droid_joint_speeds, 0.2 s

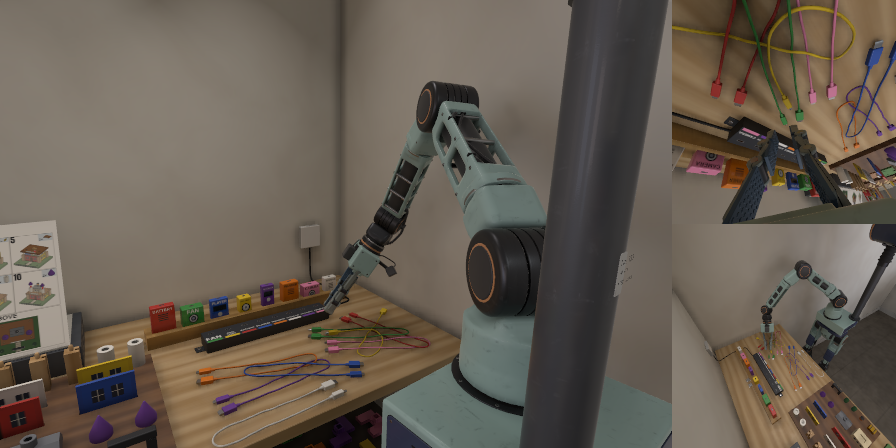R joints 33 49 8 93 43 42 63, 593 -118 82, 31 45 -84, -82 57 0, 23. Torso joints 434. Camera -192 448 518, 78 -58 -22, -59 -80 0

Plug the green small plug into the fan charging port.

[0.42, 0.55, 0.46, -0.26, 0.18, 0.07, -0.58, 0.83, -0.001]
